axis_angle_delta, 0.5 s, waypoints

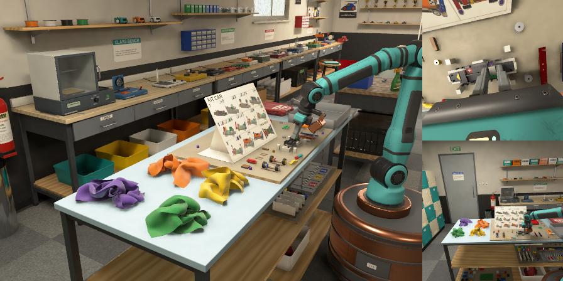R 576 0 60, 22 -17 -96, -63 -78 0, 19. Base. Camera 1181 1577 618, -12 -93 -33, -99 13 0

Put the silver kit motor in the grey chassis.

position: -0.1 0.0 -0.3; gripper: 2.9
